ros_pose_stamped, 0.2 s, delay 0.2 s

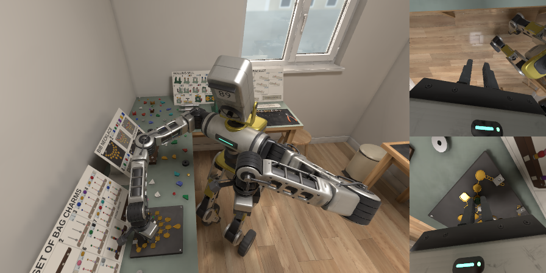R 543 -78 44, 0 0 -100, 25 -97 0, 14. L 341 214 317, 0 -1 -100, -87 -49 1, 24. Base. Camera 653 337 877, -59 -50 -63, -64 77 -1
right_pose: {position: {x: 0.5435, y: -0.0779, z: 0.0439}, orientation: {x: -0.992, y: -0.126, z: 0.000, w: 0.002}}
right_gripper: {position: 0.0143}
left_pose: {position: {x: 0.3413, y: 0.2138, z: 0.3166}, orientation: {x: 0.863, y: -0.505, z: 0.000, w: 0.004}}
left_gripper: {position: 0.0243}
base: {forward: 0.0000, left: 0.0000, turn_left: 0.000}

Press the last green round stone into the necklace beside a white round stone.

right_pose: {position: {x: 0.5435, y: -0.0780, z: 0.0303}, orientation: {x: -0.992, y: -0.126, z: -0.001, w: 0.004}}
right_gripper: {position: 0.0003}
left_pose: {position: {x: 0.3412, y: 0.2140, z: 0.3167}, orientation: {x: 0.863, y: -0.506, z: 0.000, w: 0.004}}
base: {forward: -0.0001, left: 0.0000, turn_left: 0.000}
